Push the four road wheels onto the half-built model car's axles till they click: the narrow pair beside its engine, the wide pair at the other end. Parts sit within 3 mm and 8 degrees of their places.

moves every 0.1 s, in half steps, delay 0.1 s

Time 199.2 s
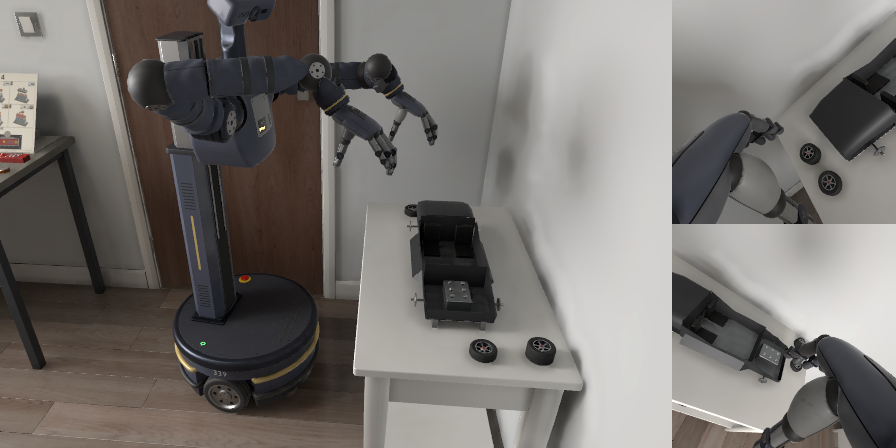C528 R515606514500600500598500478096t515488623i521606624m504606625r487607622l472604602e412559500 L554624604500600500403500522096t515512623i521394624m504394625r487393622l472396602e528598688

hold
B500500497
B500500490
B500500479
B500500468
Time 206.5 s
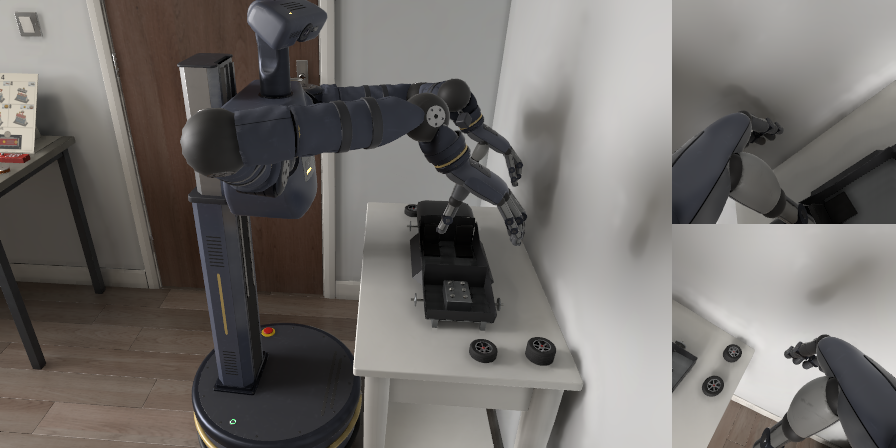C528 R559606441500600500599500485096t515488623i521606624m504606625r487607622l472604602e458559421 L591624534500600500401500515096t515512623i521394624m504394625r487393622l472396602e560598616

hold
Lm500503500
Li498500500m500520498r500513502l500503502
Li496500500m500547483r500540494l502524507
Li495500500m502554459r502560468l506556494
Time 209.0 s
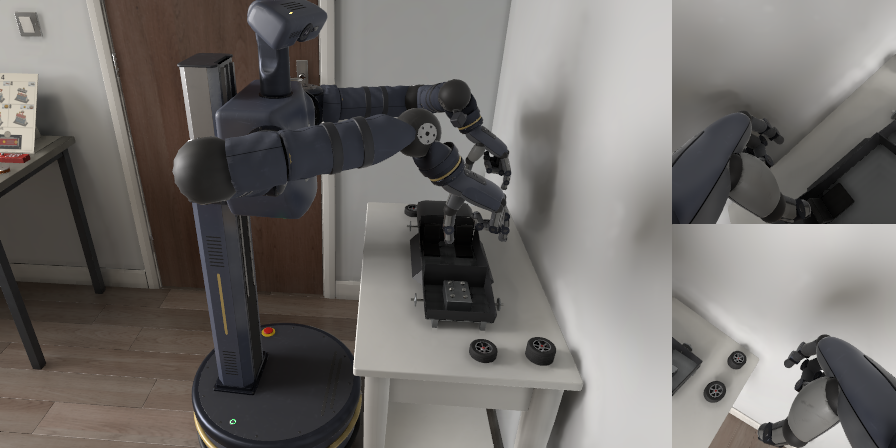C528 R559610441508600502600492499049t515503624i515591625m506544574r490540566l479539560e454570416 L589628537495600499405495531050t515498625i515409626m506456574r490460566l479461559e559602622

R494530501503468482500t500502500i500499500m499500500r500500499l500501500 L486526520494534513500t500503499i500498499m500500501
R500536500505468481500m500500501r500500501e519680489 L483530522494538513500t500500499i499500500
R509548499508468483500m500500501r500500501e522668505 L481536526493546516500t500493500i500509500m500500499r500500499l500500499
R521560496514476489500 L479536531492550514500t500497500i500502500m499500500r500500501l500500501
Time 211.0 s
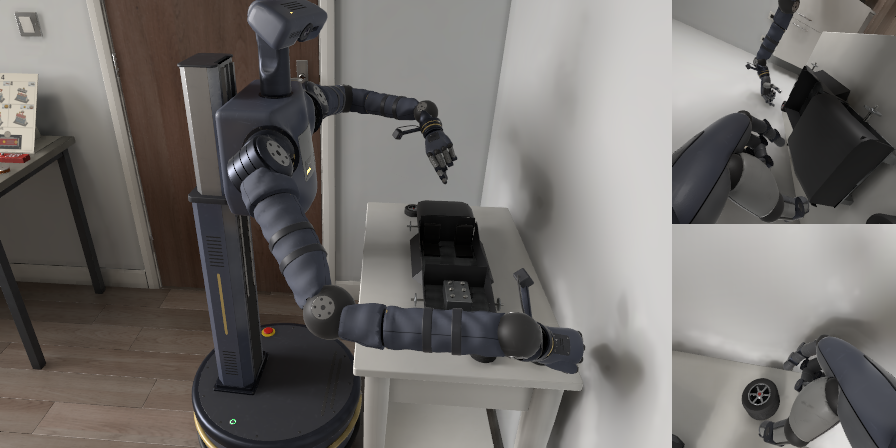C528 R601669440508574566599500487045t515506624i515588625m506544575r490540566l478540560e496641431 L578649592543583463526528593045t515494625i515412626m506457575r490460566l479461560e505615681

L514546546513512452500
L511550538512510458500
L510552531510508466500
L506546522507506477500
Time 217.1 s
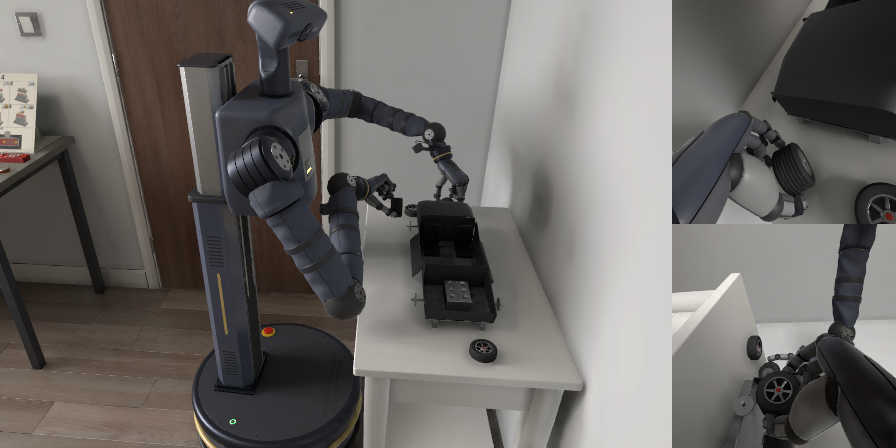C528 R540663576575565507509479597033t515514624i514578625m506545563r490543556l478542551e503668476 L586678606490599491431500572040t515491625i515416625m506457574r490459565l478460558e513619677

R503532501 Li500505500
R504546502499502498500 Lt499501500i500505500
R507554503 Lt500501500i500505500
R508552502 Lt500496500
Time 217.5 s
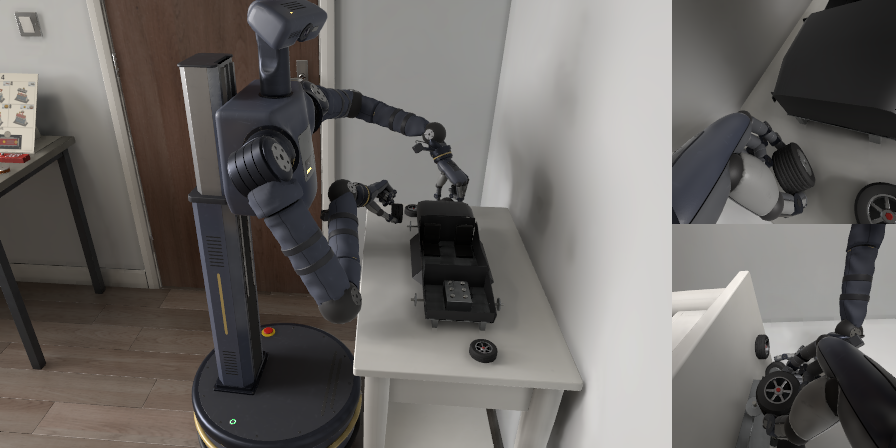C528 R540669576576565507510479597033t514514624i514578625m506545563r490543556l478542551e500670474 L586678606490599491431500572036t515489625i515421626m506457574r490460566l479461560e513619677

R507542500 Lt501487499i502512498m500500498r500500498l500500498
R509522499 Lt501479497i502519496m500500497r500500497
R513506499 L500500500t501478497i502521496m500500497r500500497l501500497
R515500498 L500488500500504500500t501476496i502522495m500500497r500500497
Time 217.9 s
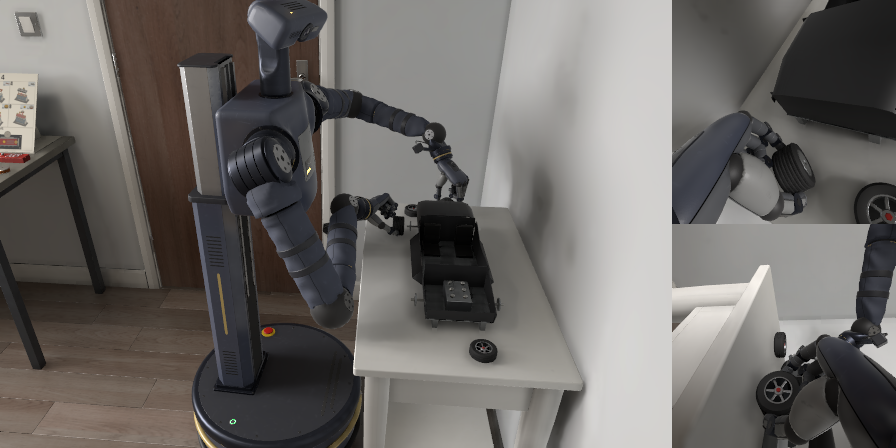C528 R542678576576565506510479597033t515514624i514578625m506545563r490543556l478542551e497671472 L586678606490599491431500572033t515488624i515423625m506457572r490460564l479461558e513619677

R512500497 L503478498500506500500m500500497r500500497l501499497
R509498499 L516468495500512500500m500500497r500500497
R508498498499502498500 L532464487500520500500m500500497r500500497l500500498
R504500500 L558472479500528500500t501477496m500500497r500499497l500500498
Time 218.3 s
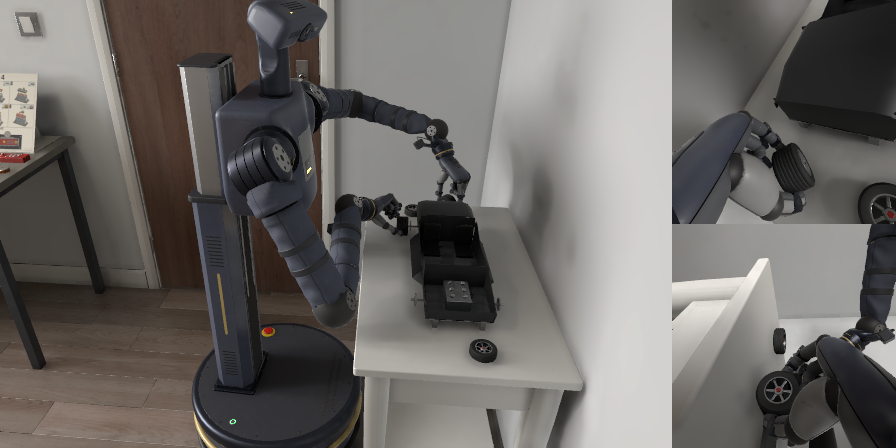C528 R545678576576565506510479597033t514514624i515578625m506545563r490543556l478542551e498670472 L587674606489599491435500576033t515488624i514423625m506457568r490460560l479460555e514619676

R502500499500500500500 L577480469500536500500e584524437
L586492452500544500500m500499497r500499498l500499498
L585498436500548500500
L562498418500548500500
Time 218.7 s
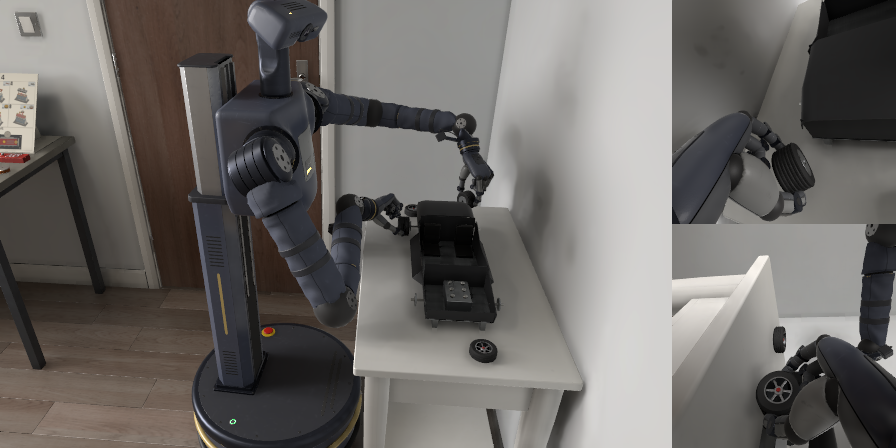C528 R545678576576565506510479597033t514514624i515578625m506545563r490543556l478542551e499670472 L602670599487599494457500590033t515488624i514423625m506456564r490459558l479460553e531624662

L539494406499548498500m500499499r499499499l500499499
L515496402501546497500
L499500407501540497500
L491512428502530499500
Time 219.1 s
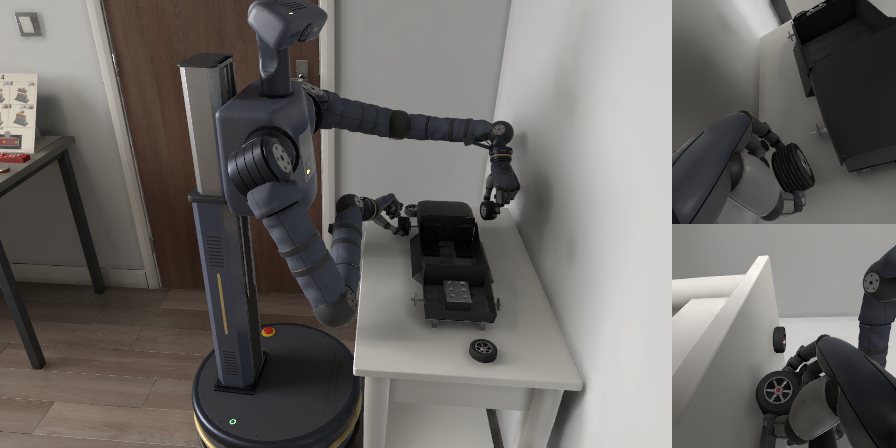C528 R545678576576565506510479597033t514514624i515578625m506545563r490543556l478542551e499670472 L612669580486599498492501600034t515488624i514423625m506455563r490458556l478459551e549626638

L490522452500520500500
L493528476500510500500
L495528491500504500500
L497516499
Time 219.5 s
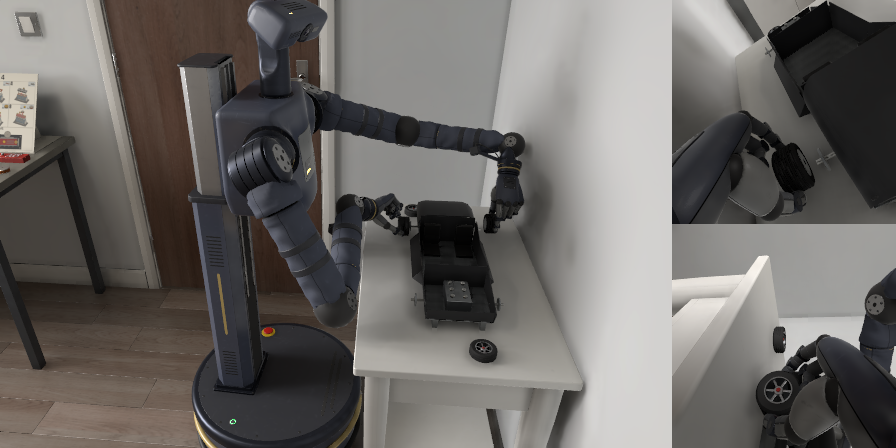C528 R545678576576565506510479597033t514514624i515578625m506545563r490543556l478542551e499670472 L610674569486599501509500600034t515488624i514423625m506455562r490458556l478459551e553627627

hold
hold
L499500498
hold
L500506500500502500500
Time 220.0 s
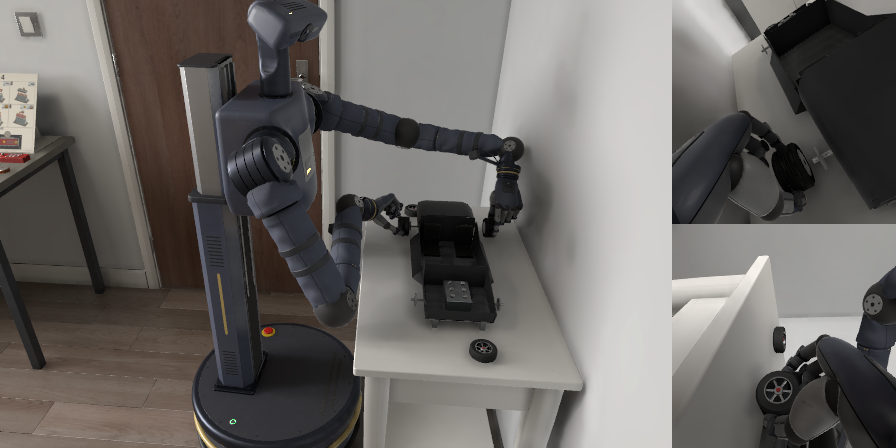C528 R545678576576565506510479597033t514514624i515578625m506545563r490543556l478542551e499670472 L610676568486599501509500600034t515488624i514423625m506455562r490458556l478459551e552628627

L501510502501502502500
L496508500
L489504502
L488502503
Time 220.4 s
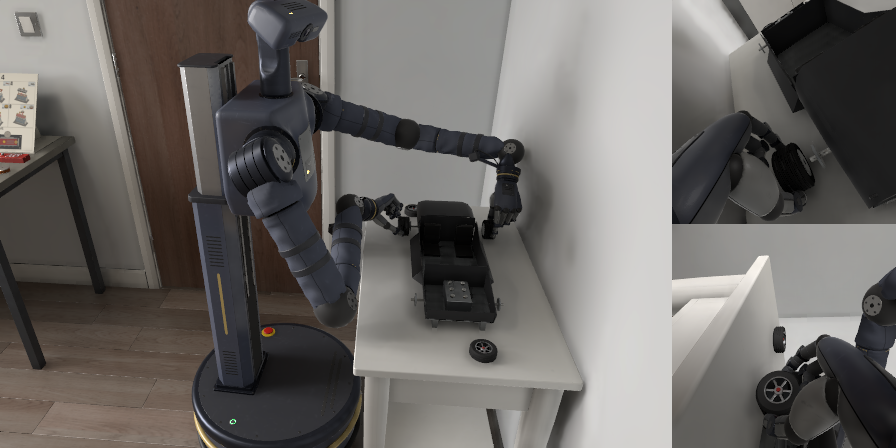C528 R546678576576565506510479597033t514514624i515578625m506545563r490543556l478542551e499670472 L609678569485599502510500600034t515488624i514423625m506455562r490458556l478459551e553628626

L487500501e494498518
L487500501
L488498500
L493500500
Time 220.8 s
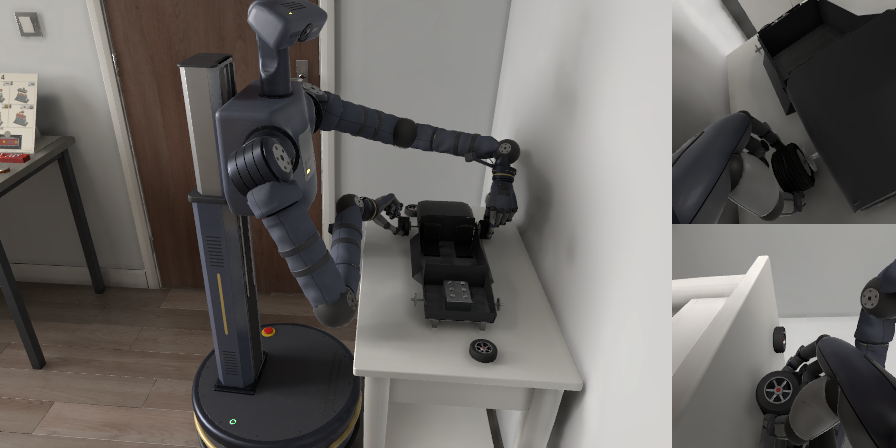C528 R545678576576565506510479597033t514514624i515578625m506545563r490543556l478542551e499670472 L606678569486599502510500600034t515488624i514423625m506455562r490458556l478459551e551629630

hold
hold
R500500500t500512499i501488499 Lt500488499i502512499r500499500
Rt500499500i500499500 Lt499500500i500501500r500500499
Rt500499500i500501500 Lt500502500i500499500r500501500
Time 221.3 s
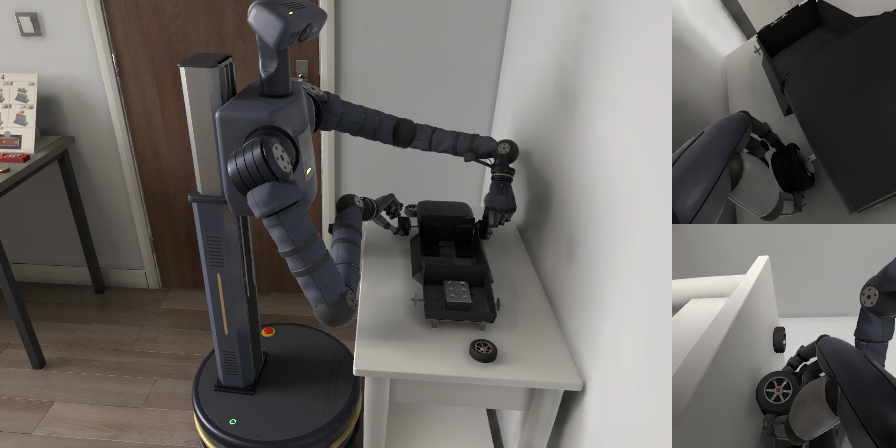C528 R545678576576565506510479597034t514513624i515579625m506545563r490543556l478542551e499670472 L606678569485599501510500600034t514488624i514423625m506455562r490458556l478459551e551629631

Rt500498500i500503500 Lt501502500i500498500r500501500
Rt500497500i500503500 Lt501503500i500497500
Rt500496500i500504500m500499503r500499502l500499501 Lt500504500i500494500m500501503r500500502l500501501
Rt500498500m500500506r500500504l501498505 Lt500502500m500501506r500501503l501503503
Rm500500506r500499504l500499503 Lt500499500i501497500r500501507l501502505
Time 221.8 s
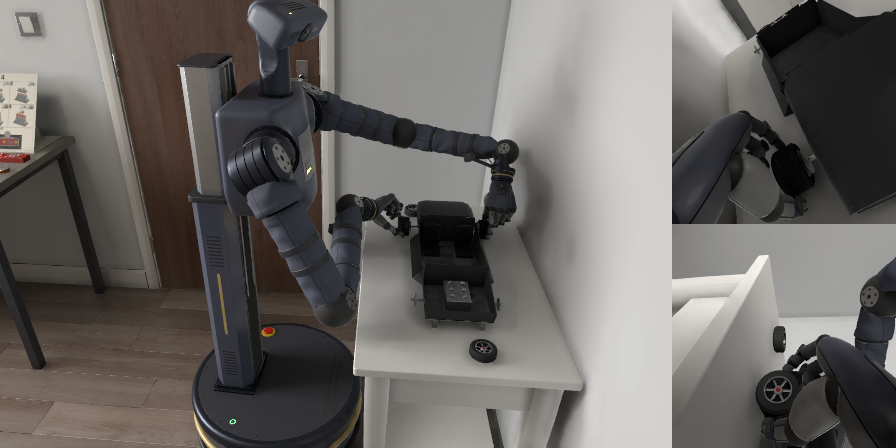C528 R546678576576565506510479597040t514509624i515584625m506544565r490542557l478541552e499670472 L606678569485599502510500600042t515493624i514417625m506455564r490459557l478459552e551629631

Rm500500506r500497504l501498503 Lm500500506l500501503
Rm500499505r500498504l501498503 Lm500500505l500500502
R491500501r500498503 L507500500t500499500m500501505r500500502l500500502
R473500502m500500502r500500502e492504502 L521500499500498496500r500500502
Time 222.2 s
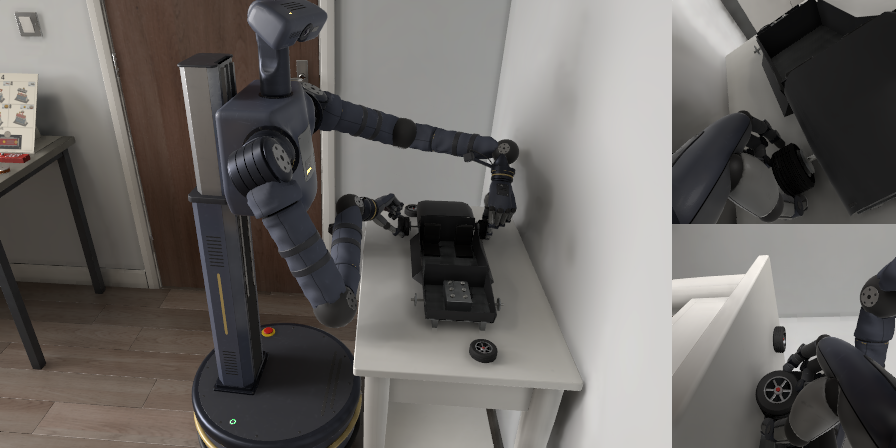C528 R545678576576565506510479597041t514508624i515584625m506543573r490540563l479538557e499670472 L606678569485599502510500600041t515492624i515415625m506456572r490460563l478461556e551629631

R464500503r500500502l500500501 L528498497498498492500r500500502l501500502
R468500501l500500501 L527498498498496492500r500500502l501500502
R476502491r500500502 L518500510499494494500
R488504477l500501501 L507500526500492496500l500500501
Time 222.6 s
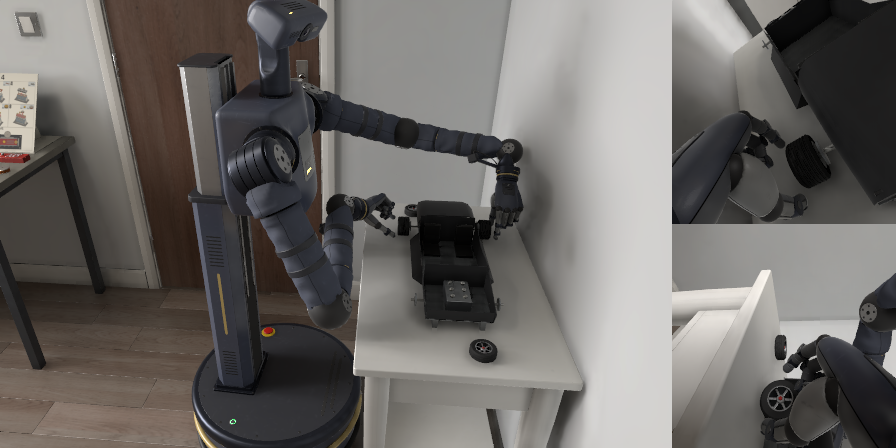C528 R539678576576565506510479597041t514508624i515584625m506544574r490540565l479538558e496671473 L612678569490600500508501600040t515491624i515415625m506457574r490460566l479461559e552628628

R495506465 L501502539498486501500
R497508460 L499502545495482508500
R500506465 L495502538497478514500
R508504479 L490502522497474523500
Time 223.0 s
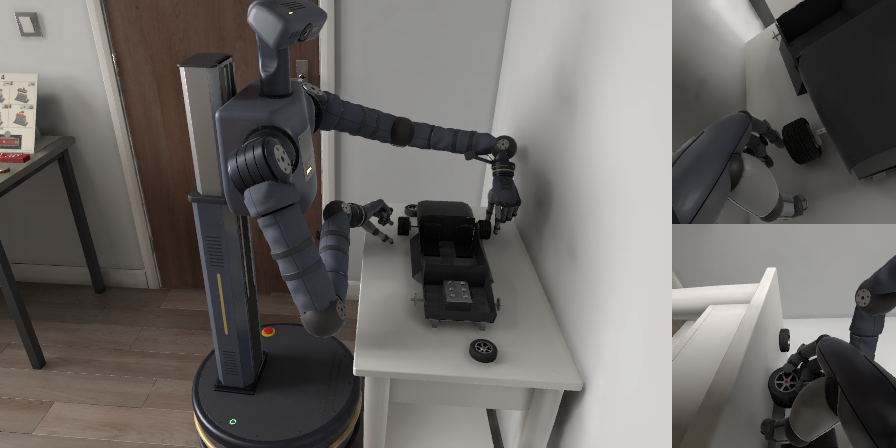C528 R537680568576565506510479597041t514508624i515584625m506544574r490540566l478539559e492671465 L612678577487599497496503600040t515491624i515415625m506457574r490460566l479461559e549629634

R514502492501498502500 L484500508498474527500
R517500497 L482500504499476529500
R518498499 L480502503500482523500
R516500500 L482502501
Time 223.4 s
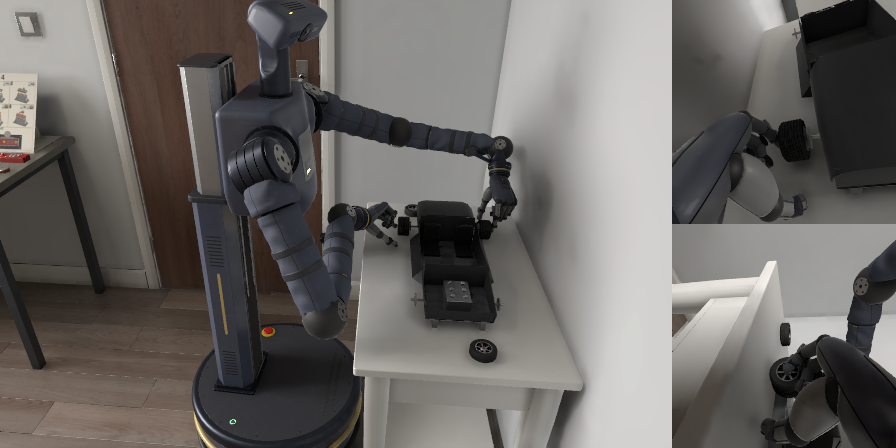C528 R540680566575565507509479597041t514508624i515584625m506544574r490540566l478539559e493669462 L608678579469595492477501597040t515491624i515415625m506457574r490460566l479461559e548630637

R517502497 L484502500
R523504495 L479506501
R527504495497504499500i499502500 L477508500i503503501
R531506493 L475508497i504506501
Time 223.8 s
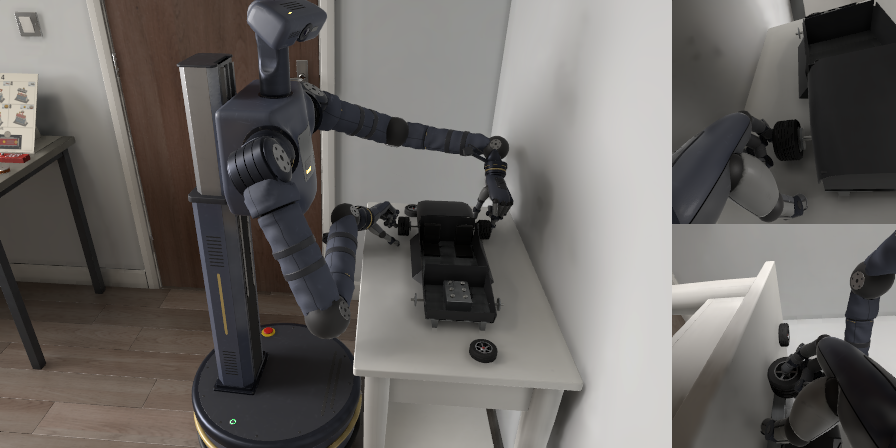C528 R541680567575565509507478597040t514508624i517582625m506544574r490540566l478539559e495668461 L605678580468594490473501596043t515491624i512409624m506457574r490460566l479461559e546631639

R531508493i497504500 L475510497i505509501
R530508491i497505501 Li506511501
Ri496505501 Li506514502
Ri496506501 Li507516502
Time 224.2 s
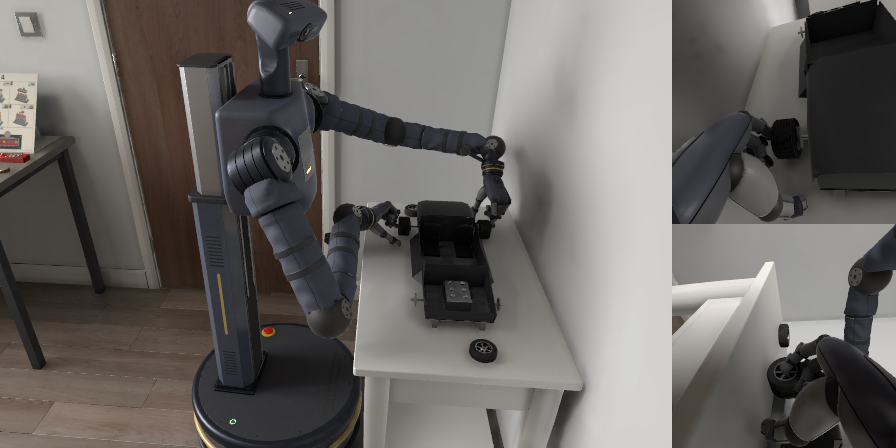C528 R542680567575566510506478597040t514508624i518582625m506544574r490540566l478539559e496667461 L605678580469594490471501596044t515491624i512407624m506457574r490460566l479461559e544632642

Rt501500500 Li507517502
R526508493i495506500 L483508492i508518501
R517506494i494507500 L490506492501512502500i508519501
R509506495 L500506493501512497500i508519501e510492489
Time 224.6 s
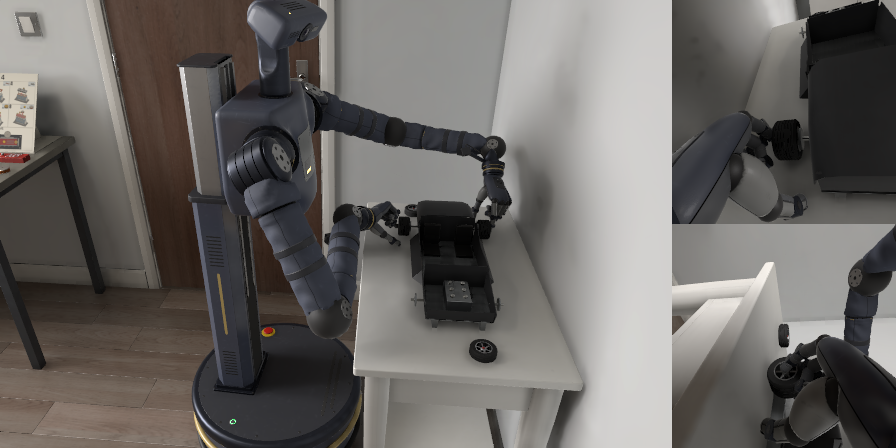C528 R542680567575566510506478597040t515509624i518583626m506544574r490540566l478539559e496667460 L605678580469594489471501596043t515491624i512411624m506457574r490460566l479461559e544632642

R497502499i493506499 L510504494500510493500i508518501
R489500502i494505499 L517502497499508491500i507516500
R482498504i495503499 L520498502500506488500
R480492503t500497500i499503499 L517492501500504488500t500503500i501503500
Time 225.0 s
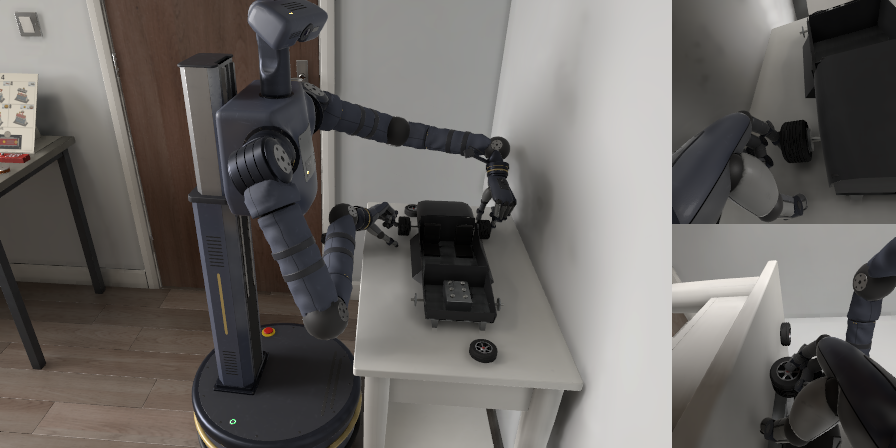C528 R540680566576565507509479597043t515509624i512589625m506544574r490540566l478539559e494669462 L609679579473596490474503596035t515491624i520426626m506457574r490460566l479461559e546630639

R488480500i502500500e509498504 L509484499499502491500i499496500
R503464493498502504500i503498500e527488502 L503470498499502494500i498490501
R517448482495504508500e540480501 L502452499501502497500i496488500
R531434467492506510500 L495436503501504502500i496490499
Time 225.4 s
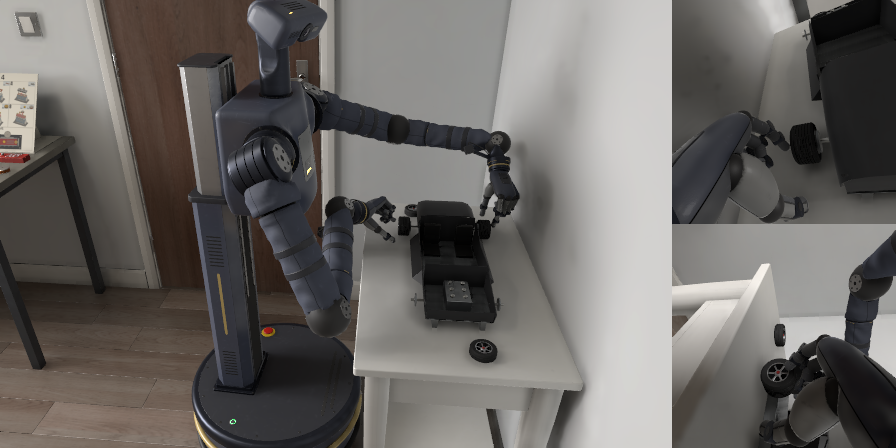C528 R539675566574567505511480597045t515506624i514589625m506544574r490540566l478539559e495668463 L611674579479597490475505597041t515494624i519420626m506457574r490460566l479461559e547629640

R544422450488508514500 L482428513500504507500
R554418439484510519500 L465430524499508517500
R563418434480512521500 L446440535498514524500i499499500
R567426426481514523500 L430456547498518532500
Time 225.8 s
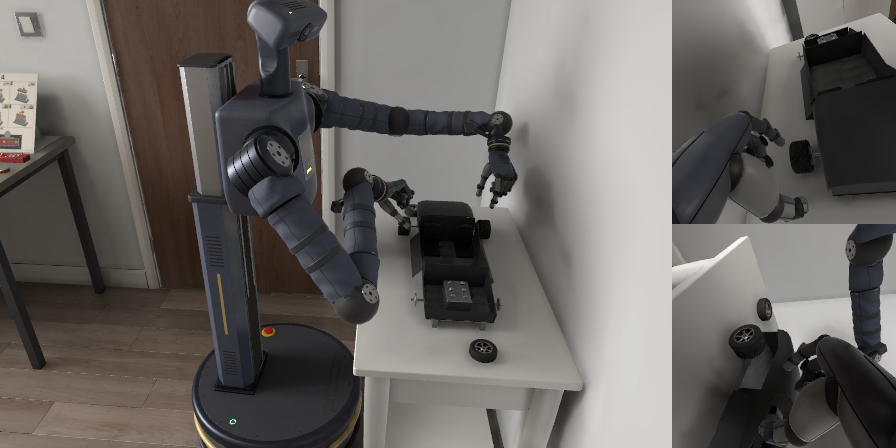C528 R549658554566575494519492598045t515506624i515588625m506544574r490540566l478539559e509659462 L605659582470595491480503598045t515494624i516412625m506457574r490460566l479461559e547624643

R569436421486516523500 L418472557500520538500
R569452413488522523500 L413492565500520538500e475502536
R572468407491526524500 L414510566499520533500e467508541
R572480403496528524500 L420532565499516529500e464514541
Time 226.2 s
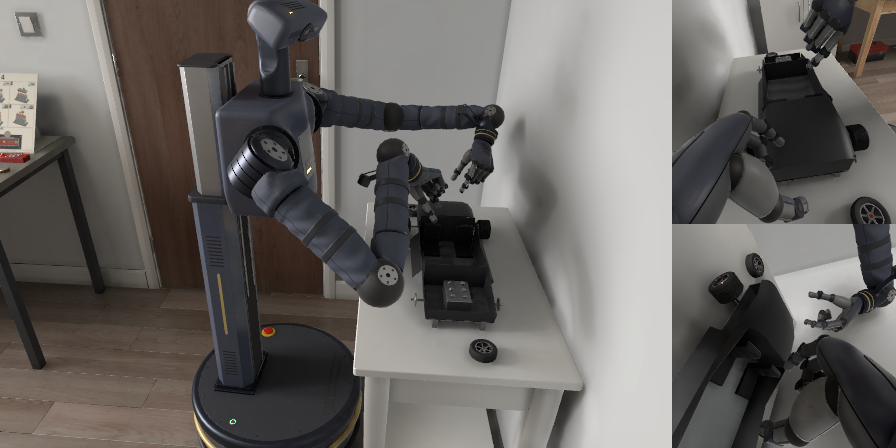C528 R563646535550583477532506594045t515506624i515588625m506544574r490540566l478539559e520644457 L586654595447585496493500600045t515494624i515412625m506457574r490460566l479461559e543623650

R573492397500532523500 L431550560499512522500
R572498395504536521500 L446560549500508516500
R568498396508538521500 L461558536500506512500
R560498395513536518500 L476548522500504507500
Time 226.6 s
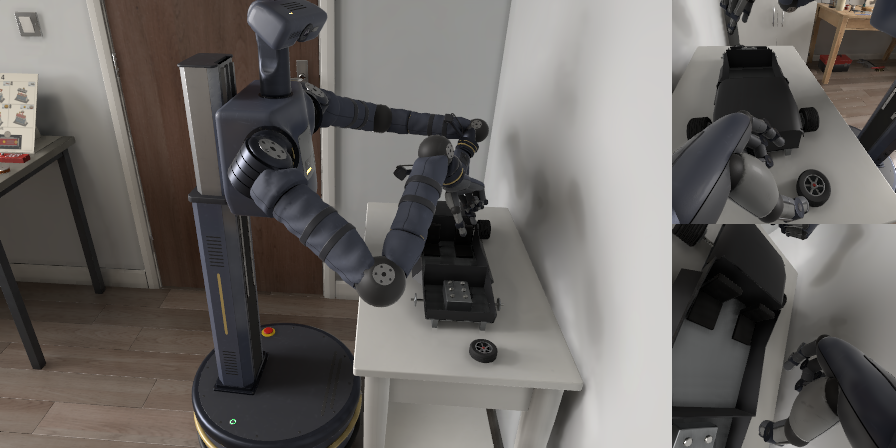C528 R578645512528591469553513584045t515506624i515588625m506544574r490540566l478539559e520638449 L572664607435576501502500600045t515494624i515412625m506457574r490460566l479461559e535626658

R551500399517534513500 L488536512
R535504408519522507500 L496522505
R518506421515504498500
R498508436508486490500
